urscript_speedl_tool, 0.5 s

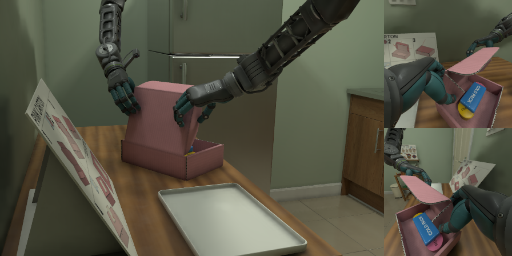R -152 204 1135, 55 81 -20, -11 -16 -98, 48, tips 15 12 125, 21 75 125, 4 74 125, -13 75 122. L -1 206 1014, -33 81 48, 92 16 36, 43, tips 15 -16 124, 21 -74 125, 4 -74 125, -12 -75 121. Base. Camera 365, 0 23 97, 100 -2 0

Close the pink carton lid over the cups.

speedl(in_tool([-0.007, -0.057, 0.056, -0.25, -0.18, -0.23]), a=5) # right
rq_move(189) # right
set_thumb([-0.007, 0.017, -0.002]) # right
set_index([-0.001, -0.014, -0.001]) # right
set_middle([0.000, -0.007, 0.000]) # right
set_ring([0.000, -0.013, 0.000]) # right
speedl(in_tool([-0.004, 0.055, 0.058, 0.26, -0.19, 0.23]), a=5) # left
rq_move(182) # left
set_thumb([-0.006, -0.024, -0.004]) # left
set_index([0.000, 0.013, -0.002]) # left
set_middle([0.000, 0.007, -0.001]) # left
set_ring([0.000, 0.012, 0.000]) # left
set_base([0.000, 0.000, 0.000])
